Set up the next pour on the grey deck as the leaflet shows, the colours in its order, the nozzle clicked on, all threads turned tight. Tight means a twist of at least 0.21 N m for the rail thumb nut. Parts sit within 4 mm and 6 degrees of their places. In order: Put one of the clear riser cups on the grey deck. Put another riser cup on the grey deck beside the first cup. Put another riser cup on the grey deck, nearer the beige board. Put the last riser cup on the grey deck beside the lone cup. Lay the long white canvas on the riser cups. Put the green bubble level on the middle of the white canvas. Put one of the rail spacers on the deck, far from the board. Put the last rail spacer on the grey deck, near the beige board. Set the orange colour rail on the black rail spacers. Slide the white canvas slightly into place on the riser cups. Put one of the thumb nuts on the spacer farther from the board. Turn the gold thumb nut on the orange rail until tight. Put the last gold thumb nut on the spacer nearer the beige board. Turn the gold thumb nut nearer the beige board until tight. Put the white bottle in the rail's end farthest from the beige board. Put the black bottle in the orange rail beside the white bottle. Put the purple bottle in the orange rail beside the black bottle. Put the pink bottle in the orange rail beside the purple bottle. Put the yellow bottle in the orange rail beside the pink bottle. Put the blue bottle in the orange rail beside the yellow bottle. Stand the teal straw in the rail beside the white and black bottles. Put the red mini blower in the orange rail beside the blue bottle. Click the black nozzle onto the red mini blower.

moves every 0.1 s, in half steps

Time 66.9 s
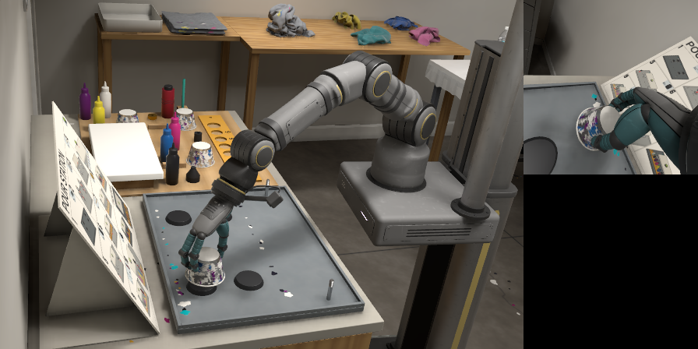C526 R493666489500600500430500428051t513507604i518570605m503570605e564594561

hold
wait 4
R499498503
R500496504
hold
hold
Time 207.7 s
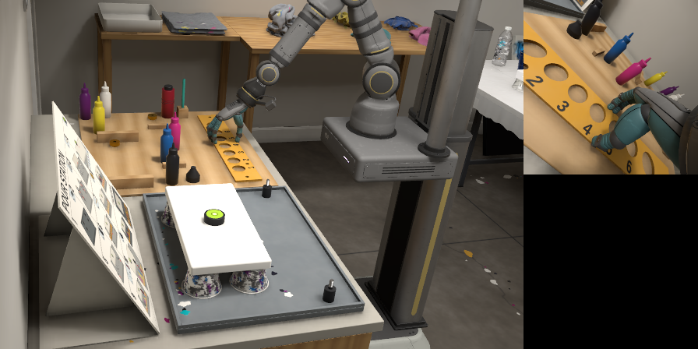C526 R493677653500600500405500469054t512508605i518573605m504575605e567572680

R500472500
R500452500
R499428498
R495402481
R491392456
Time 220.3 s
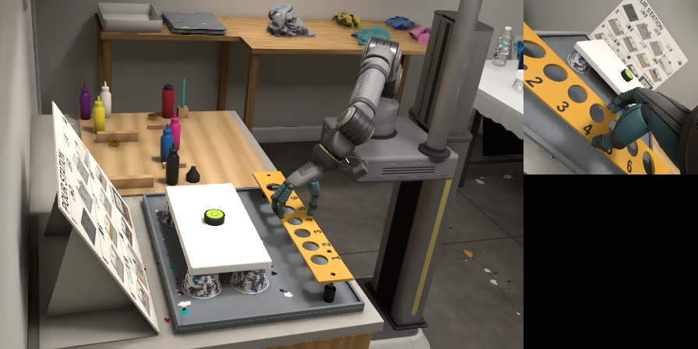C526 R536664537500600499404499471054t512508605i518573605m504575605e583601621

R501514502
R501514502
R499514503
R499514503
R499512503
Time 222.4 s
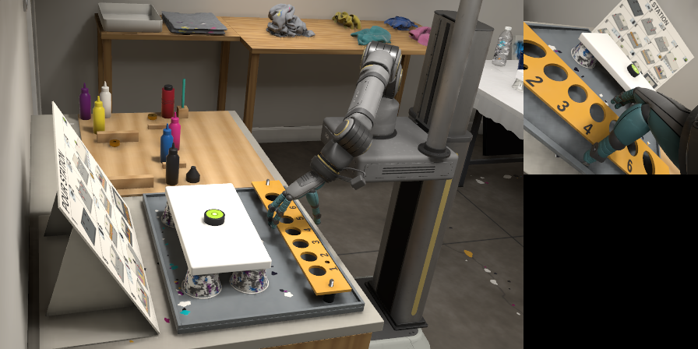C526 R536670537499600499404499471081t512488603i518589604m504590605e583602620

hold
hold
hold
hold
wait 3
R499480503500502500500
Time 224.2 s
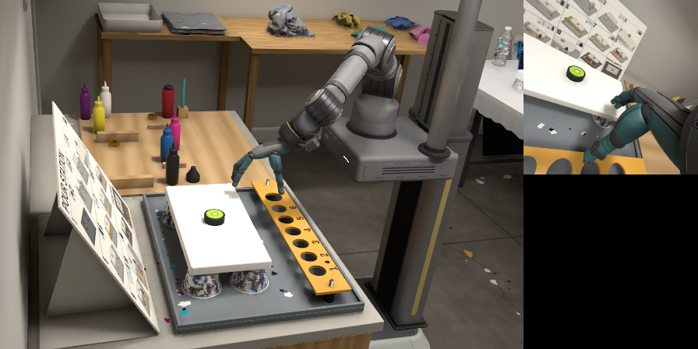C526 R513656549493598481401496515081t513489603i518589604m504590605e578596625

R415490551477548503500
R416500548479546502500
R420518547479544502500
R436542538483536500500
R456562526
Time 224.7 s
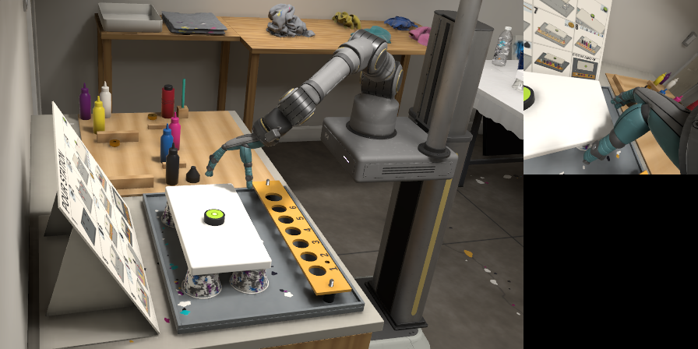C526 R498659557485594471410500543081t513489603i518589604m504590605e573599626

R477560513494512500500
R491542506498504501500
hold
R501506502
hold
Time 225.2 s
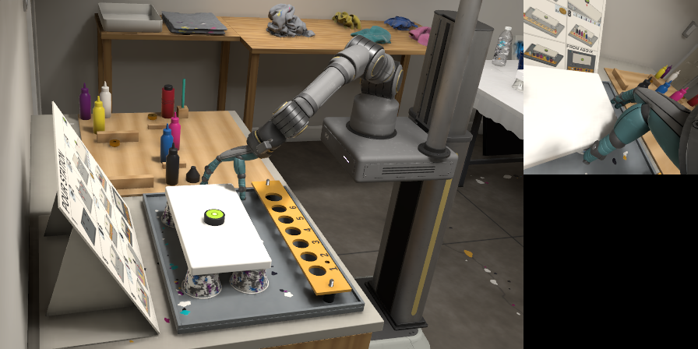C526 R496666558484594470411500546081t513489603i518589604m504590605e572602624

hold
hold
hold
R499498503
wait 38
R497498499
R498498494
R496498491
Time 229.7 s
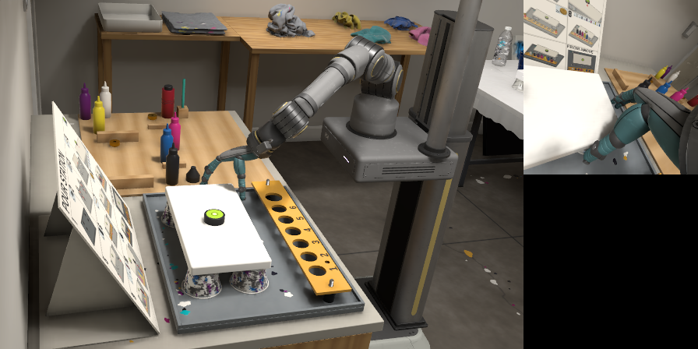C526 R496666558484594470411500546081t513489603i518589604m504590605e572602624

R496500489
R494500490
R494500491
R495500493
hold
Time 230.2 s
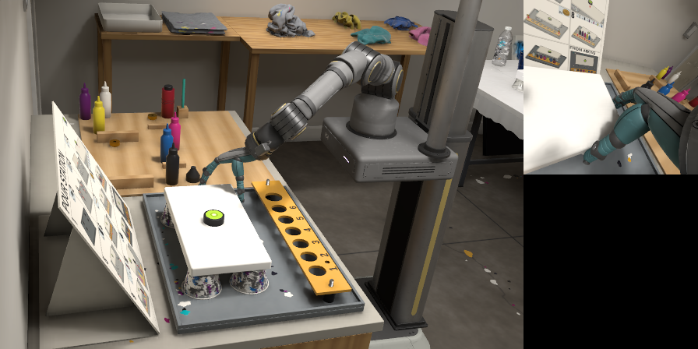C526 R495666556484594470411500546081t513489603i518590604m504590605e571606623

hold
R500498500
Rt500501500
Ri500499500
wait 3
Ri500498501
Ri500496501
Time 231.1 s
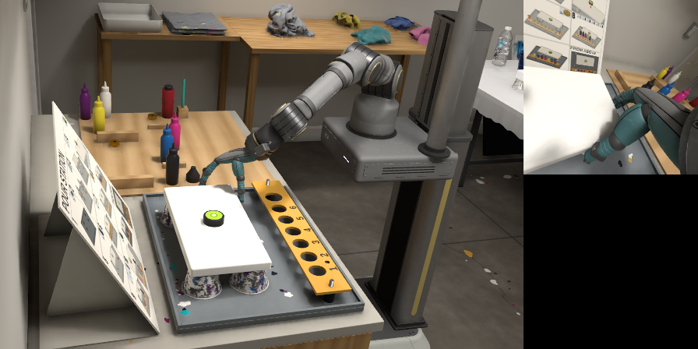C526 R495666555484594470411500546081t513490603i518589604m504590605e571606623

Ri500495501
Ri500495501
Ri500494502
Ri500493502
Ri500493502
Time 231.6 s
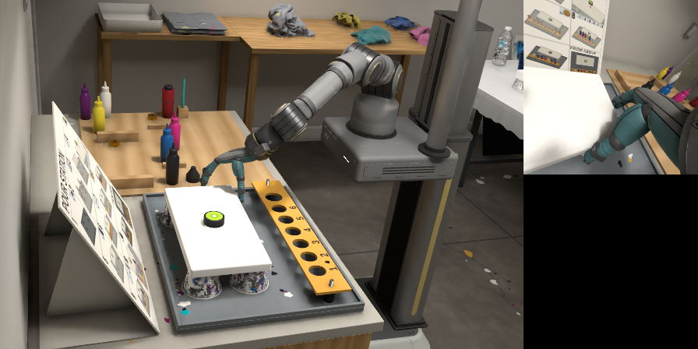C526 R495666555484594470411500546081t513489603i517583606m504590605e571606623

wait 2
Ri501498500
hold
Rt501501500
Ri500499500
hold
Rt500501500
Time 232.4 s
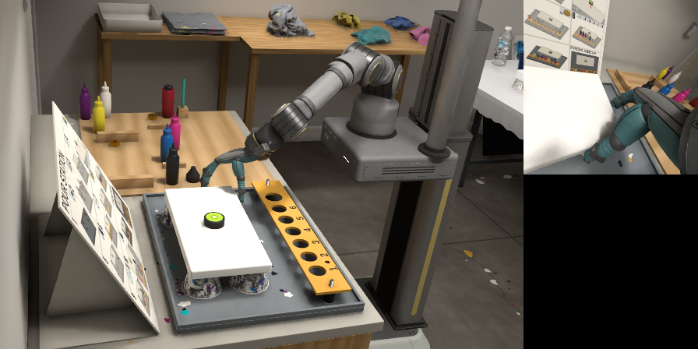C526 R495666555484594470411500546081t513490603i518580606m504590605e571606623

Rt501502500
Rt501504501
Rt501504501
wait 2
Rt500502500i499499500
hold
Ri499498501
hold
Ri501506499
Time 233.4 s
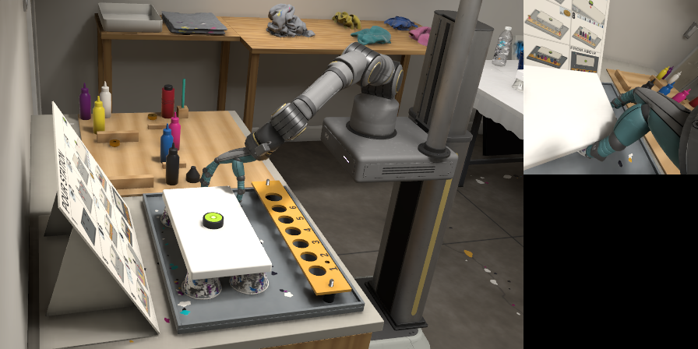C526 R495666555484594470411500546077t513495603i517579607m504590605e571606623

Ri501509498
Ri501509498
hold
Ri500502499
hold
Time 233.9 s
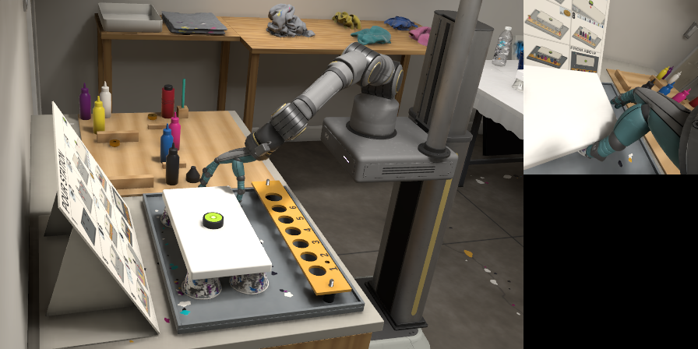C526 R495666555484594470411500546081t513495603i518588605m504590605e571606623

hold
Rt500499501
Rt500497501
Rt500496500
Rt500497499
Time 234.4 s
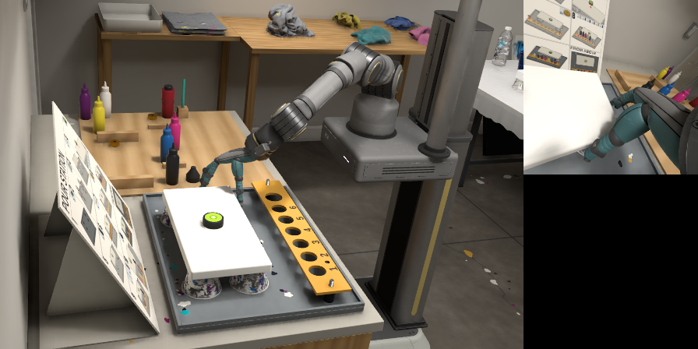C526 R495666555484594470411500546081t513491604i517586605m504590605e571606623

hold
R503498507
R508492520
R514480529
R514458531
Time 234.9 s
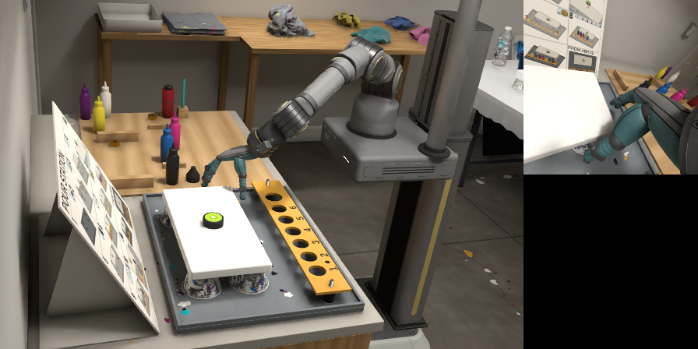C526 R497664558484594470411500546081t513490603i517586605m504590605e572603624

R510436526
R504418520
R492414529
R475424557504500499500
R458444590507502497500
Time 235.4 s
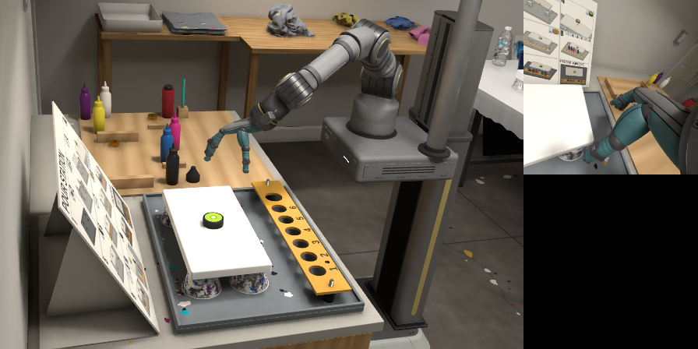C526 R496650564484594470411500546081t513490603i517586605m504590605e574593629

R444466615509502494500
R437484628509502494500
R434494633509500494500
R433500636509500494500
R433500636510502494500
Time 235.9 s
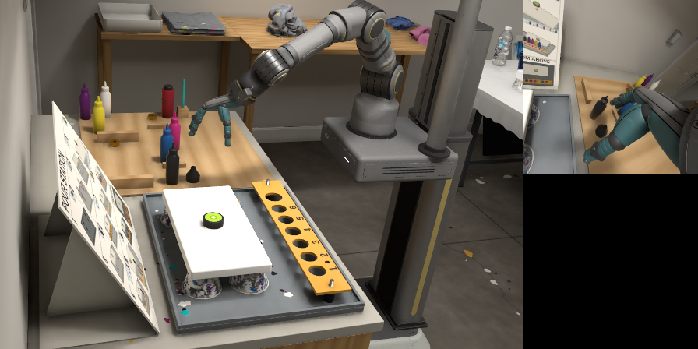C526 R484647588487596476411500546081t513490603i517586605m504590605e572584639

R433500636510502494500
R433500636511502496500
R433500636509502496500
R433500636509502496500
R433500636509500494500
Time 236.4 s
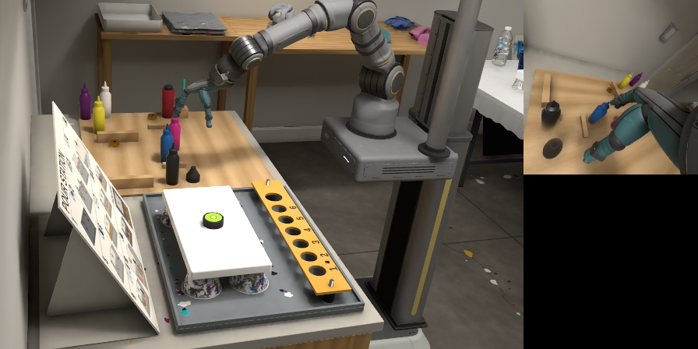C526 R471648615490598482412500547081t513490603i517586605m504590605e567580648

R433500636509500494500
R433500634509500494500
R433500634509502496500
R434500633511502496500
R433500636511502496500
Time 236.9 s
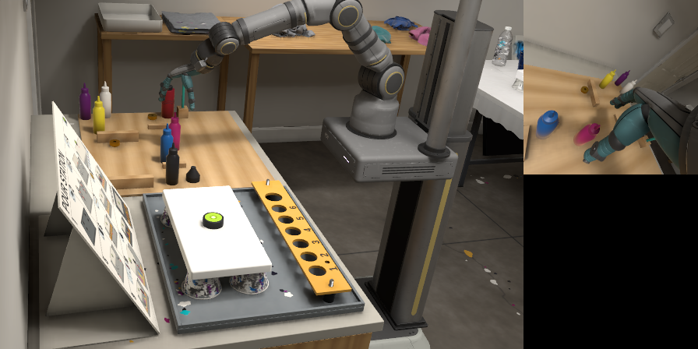C526 R458648641494599489412500548081t513490603i517587605m504590605e559581656

R433502636510502494500
R433502636509500494500
R434502633509500494500
R434502633509500496500
R434506633509502496500
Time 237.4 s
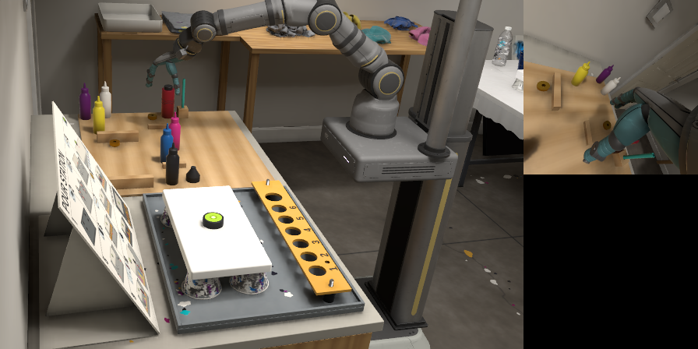C526 R445648667498600495412500548081t513490603i517587605m504590605e549588665

R436520631509502496500
R442542620507502497500
R455576593506500498500
R471598563
R485602534503500501500
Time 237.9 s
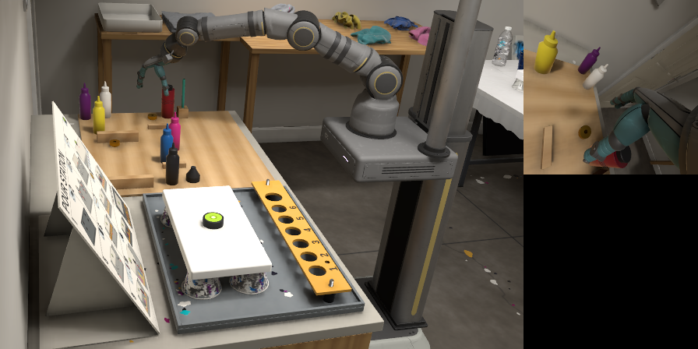C526 R436660686500600499413501549081t513490603i517587605m504590605e538602674

R493584514
R498552505
hold
hold
R500502500
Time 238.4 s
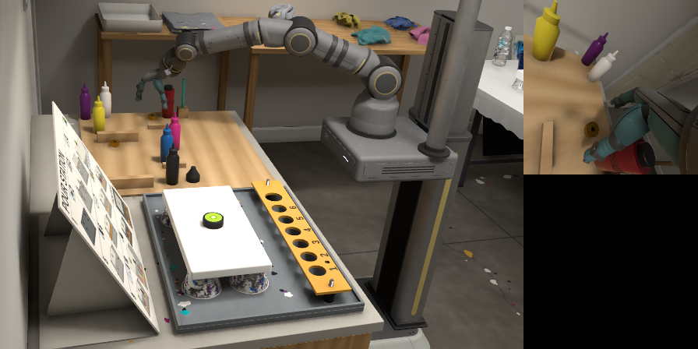C526 R435668687500600500413500549081t513490603i518588605m504590605e537606674

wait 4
R502500499
hold
hold
hold
R500498500
hold
Rt500503501i500499500m500499500
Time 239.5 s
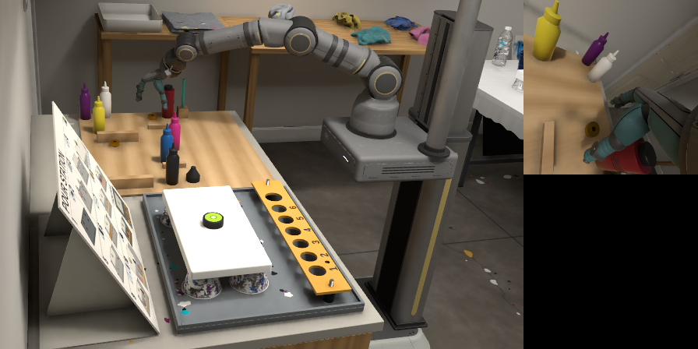C526 R435669687499600500413500549081t513490603i518588605m504590605e537605674

R502508499t500512502i500493501m500493500
R504520500499500498500t500517501i500489500m500488500
R504528500m500489500
R504526500t499511500i500495499m500488500
R503522501i500494499m500488500
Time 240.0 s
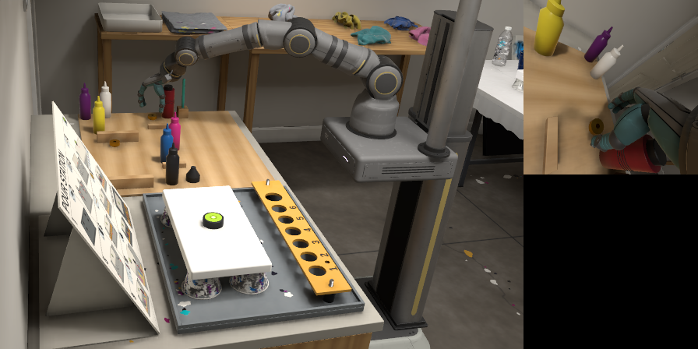C526 R436672687500600500413500549054t513508605i517575606m504574605e536606674

R503518501t500504500i501500500m500499500
R501518502t501510499i500496500m500501500
R500518500t500502500m500496500
R500518500i500496500m500495500
R500516500i500496500m500495500
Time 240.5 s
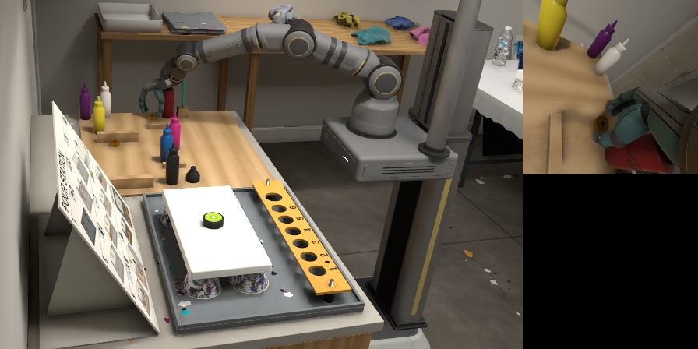C526 R436676687500600500413500549043t513513605i518569606m504568606e536608674

R500516500t500502500i500499500m500499500
R500516500t501511498i500494499m500497499
R500512500t500499500i500498500m500499500
hold
hold
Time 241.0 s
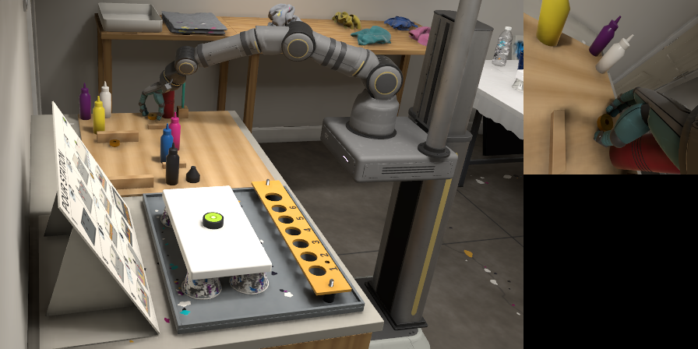C526 R436678687500600500413500549040t513514604i518566606m504566606e536609673

hold
R501500502t500499500
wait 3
Rt500504500i500496500m500496500
Rt500505500i500495500m500495500
Ri500494500m500494500
Rt500504500i500494500m500494500
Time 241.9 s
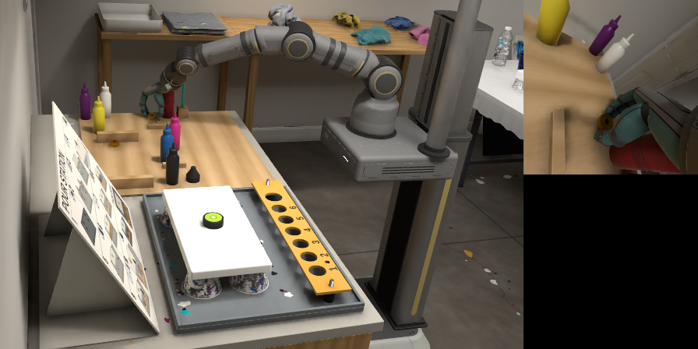C526 R436679687500600500413500549033t513516605i518561606m504562606e536609673

Rt500504500i500494500m500494500
Rt500504500i500494500m500494500
Rt500504500i500493500m500494500
Rt500500499i500498500m500494500
Rt500503499i500497499m500499499
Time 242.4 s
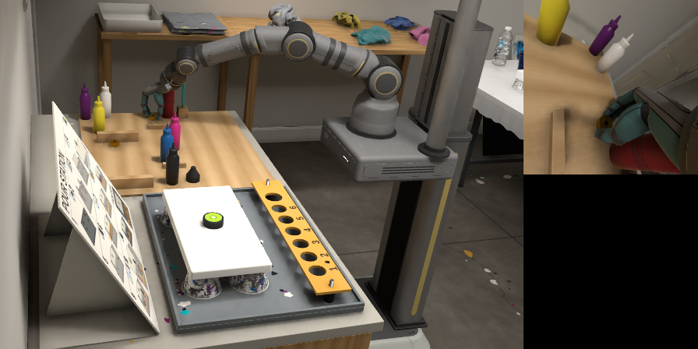C526 R436678687500600500413500549023t513519605i518555606m504554606e536609673

Rt501509498i500494498m500499498
Rt501515497i500492497m500498498
Rt501516496i500491497m500496498
R500490500
R500462500t501514497
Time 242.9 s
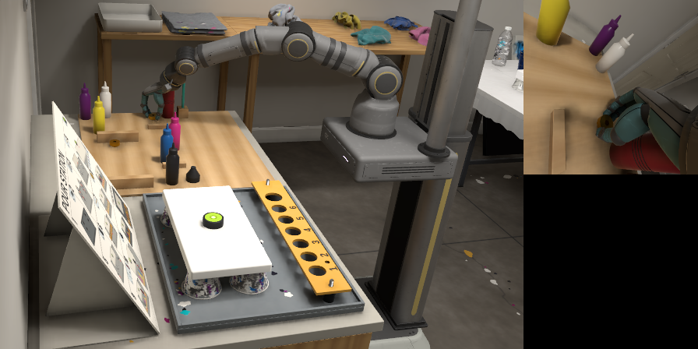C526 R436678687500600500413500549020t513521604i518554605m504554605e536609673

R505430496500496500500
R515400483500488500500
R529394465500476500500
R545416446500464500500e552404505
R557446432500456500500e555410508
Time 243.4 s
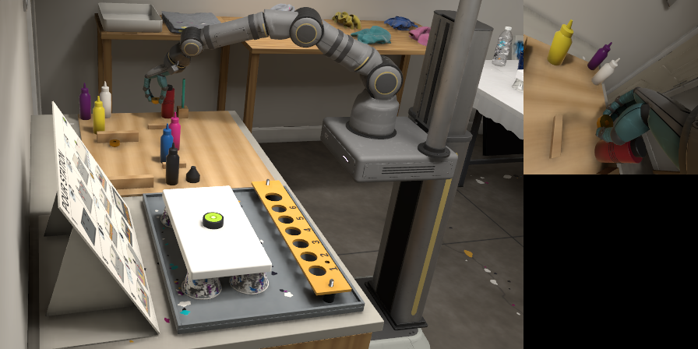C526 R439663683500600500408500540020t513521604i518554605m504554605e541597674

R563472426500450500500
R566484422500448500500
R566488422500446500500
R566488422500446500500
R566488422499446498500
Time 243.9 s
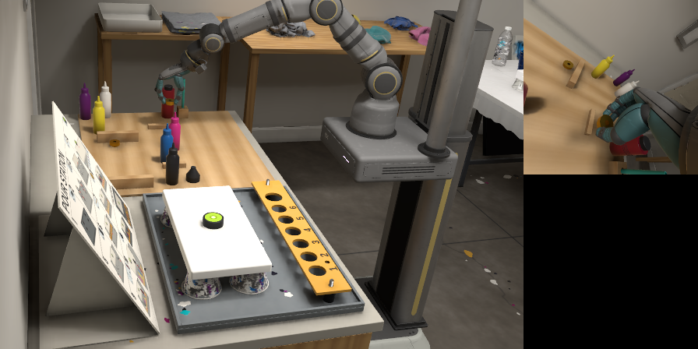C526 R452659668499600500400499507020t513521604i518554605m504554605e551583676

R566488422499446498500
R566488422499448498500
R564490423500448500500
R566490422500448500500
R565490420499446498500
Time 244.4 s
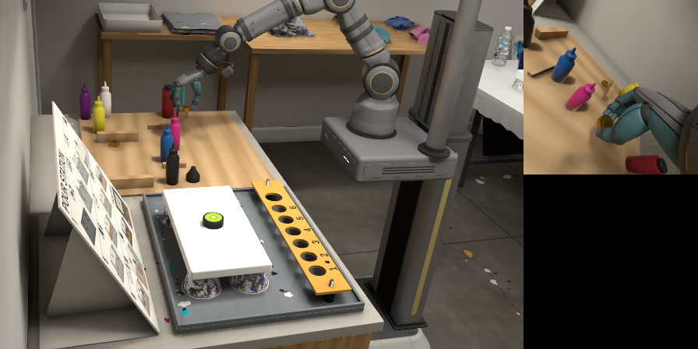C526 R465657653499600500404499472020t513521604i518554605m504554605e558577681

R565488420499446498500
R564488423499446498500
R564490423499448498500
R564490423499448498500
R564490423497448499500
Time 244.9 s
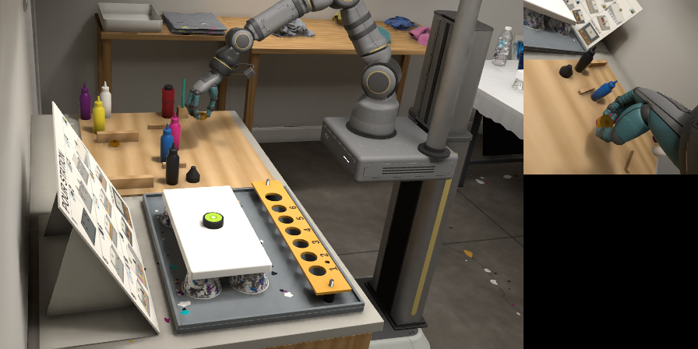C526 R478655638500600501420500440020t513521604i518554605m504554605e562575685

R564490423498448501500
R563490426498448501500
R557492432500454500500
R538494455499468498500
hold
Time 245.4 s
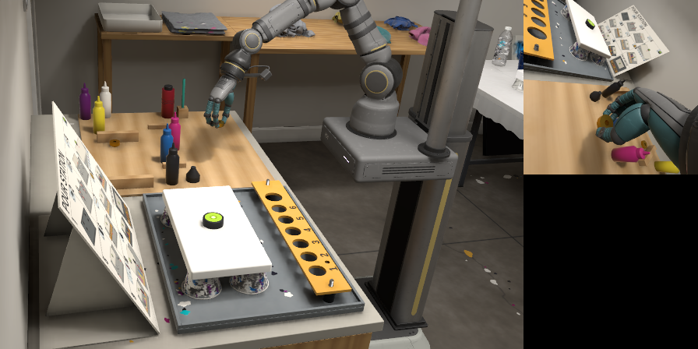C526 R489653624499600500443500418020t513521604i518554605m504554605e562575687

R505498491
hold
hold
hold
B500501500
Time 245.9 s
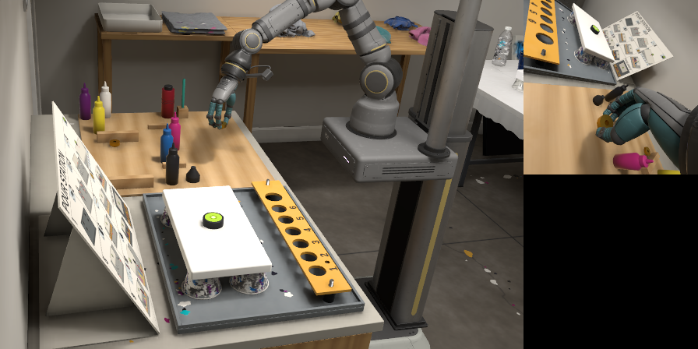C526 R490653623500600500445500416020t513521604i518554605m504554605e561576687

B503507500
B507518500
R499500498 B511530500
B514541500
R501500497 B518550500
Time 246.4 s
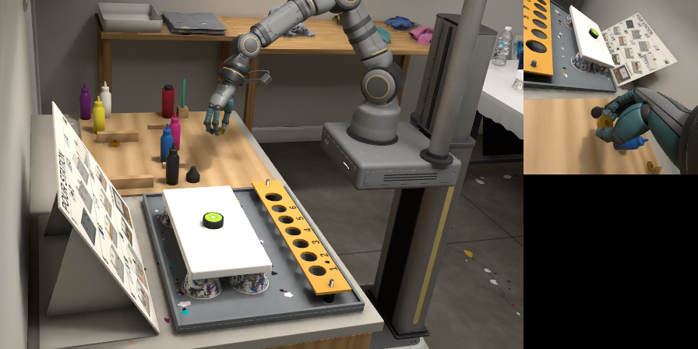C526 R489653609500600500445500416020t513521604i518554605m504554605e561576676

B521558500
B523563500
B524566500
B524567500
B523566500
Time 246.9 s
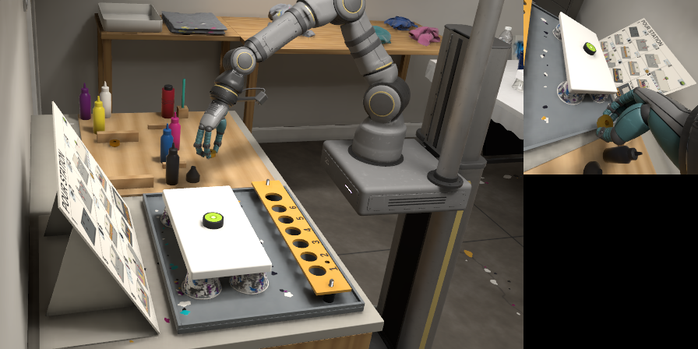C526 R486653575500600500445500416020t513521604i518554605m504554605e558576643

B522561500
B520555500
B517547500
B513537500
B509526500
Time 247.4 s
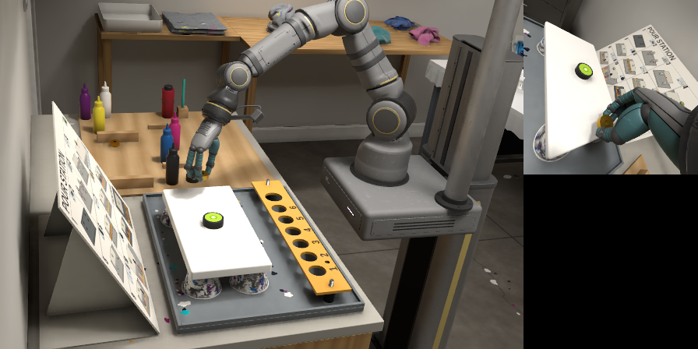C526 R485653549500600500445500416020t513521604i518554605m504554605e556576615

B505514500
hold
hold
hold
hold
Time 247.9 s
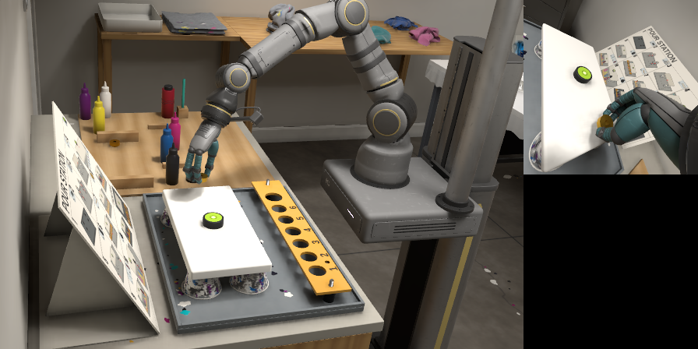C526 R484653547500600500445500416020t513521604i518554605m504554605e556576612

hold
hold
R521500481500486500500
R542500460500470500500
R562502439500456500500
R573504430500450500500
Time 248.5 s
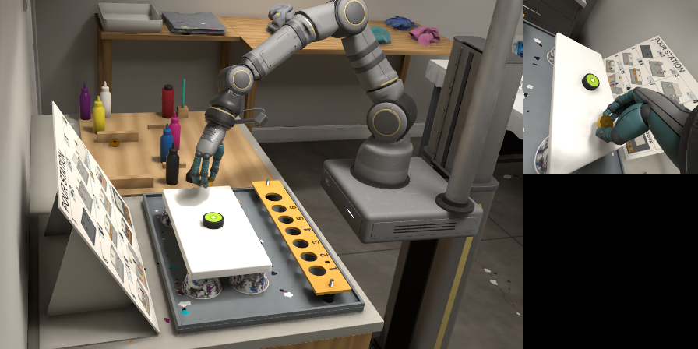C526 R489653543500600500455500411020t513521604i518554605m504554605e555576612

R576506427500448500500
R580506425500446500500t502514496i498491497m500496499
R579506423499446498500
R580506425499446498500
R580506425499446498500t501512497i500492498
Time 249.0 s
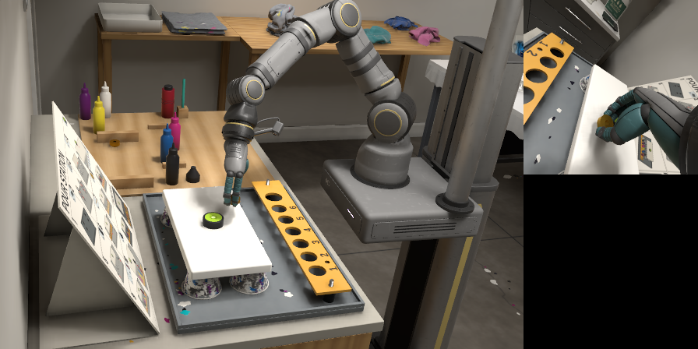C526 R504655528500600500489500401020t514522604i517554605m504554605e551579610

R583506426500446500500t500509497i500493498m500497499
R583504426500446500500t500509498
R583504426498448501500
R583504426497448499500
R584506428499448498500
